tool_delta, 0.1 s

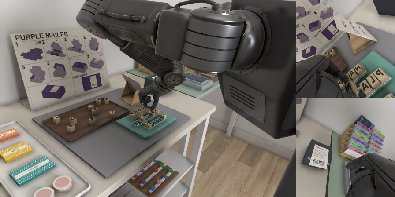R 253 225 965, 0 100 0, -37 0 93, 81, tips 13 -10 103, 18 89 104, 3 90 105, -11 90 102, -24 88 86. L 38 404 762, 0 100 0, 77 1 -64, 8, tips 13 -24 104, 13 -52 105, 6 -37 53, -9 -34 48, -18 -35 43. Base. Camera 1275, 4 43 90, 100 -9 0

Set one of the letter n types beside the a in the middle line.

R501500500500500500500 L502503501500500499492t501488496i502512496m500500500r500499499l501501500 B500500500
